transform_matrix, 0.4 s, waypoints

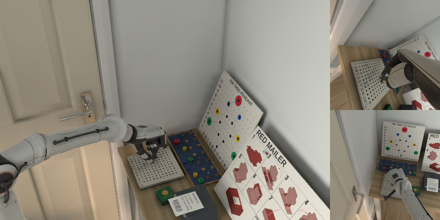R 617 -59 71, 12 -24 -96, 99 7 10, 0, tips 22 55 176, 24 77 178, 9 63 92, -15 60 81, -31 58 74. Base. Camera -246 -789 1169, 63 48 -61, 60 -80 -2
matrix: -0.043 0.992 0.116 0.617 0.968 0.070 -0.240 -0.059 -0.246 0.102 -0.964 0.071; gripper: 0.000; thumb: 0.022 0.055 0.176; index: 0.024 0.077 0.178; middle: 0.009 0.063 0.092; ring: -0.015 0.060 0.081; little: -0.031 0.058 0.074
base: 0.000 0.000 0.000

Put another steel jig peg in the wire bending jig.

matrix: -0.026 0.995 0.100 0.584 0.969 0.050 -0.244 -0.047 -0.247 0.090 -0.965 0.055; thumb: 0.022 0.060 0.175; index: 0.024 0.073 0.176; ring: -0.015 0.059 0.081; little: -0.030 0.058 0.074
